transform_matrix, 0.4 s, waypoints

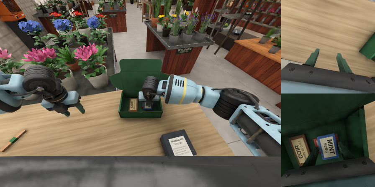R 516 -46 33, 18 0 -98, -1 -100 0, 64. L 393 315 145, 1 3 -100, 25 -97 -2, 57. Base. Head 0 50. Camera 172 0 548, 64 0 -77, 0 -100 0
right matrix: 0.983 -0.014 0.183 0.516 -0.014 -1.000 0.000 -0.046 0.183 -0.002 -0.983 0.033; gripper: 0.064
left matrix: 0.969 0.246 0.009 0.393 0.246 -0.969 0.027 0.315 0.015 -0.024 -1.000 0.145; gripper: 0.057
base: 0.000 0.000 0.000
head: 0.001 0.872

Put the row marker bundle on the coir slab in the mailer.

right matrix: 0.983 -0.014 0.181 0.513 -0.015 -1.000 0.001 -0.051 0.181 -0.004 -0.984 0.113
left matrix: 0.689 0.725 -0.012 0.375 0.724 -0.686 0.074 0.393 0.045 -0.060 -0.997 0.131
